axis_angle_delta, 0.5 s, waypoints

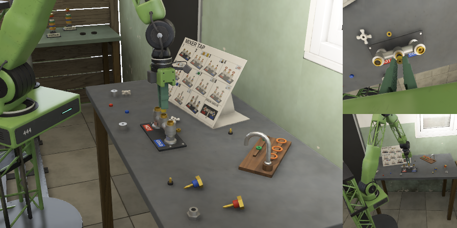R 624 105 96, 7 -7 -99, 74 -66 10, 14. Base. Camera 1212 -976 616, -42 81 -40, 89 46 0

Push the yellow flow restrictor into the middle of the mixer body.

position: 0.1 0.0 -0.4; rotation: 0.52 -0.63 0.58 0.1; gripper: 0.9
base: 0.0 0.0 0.0
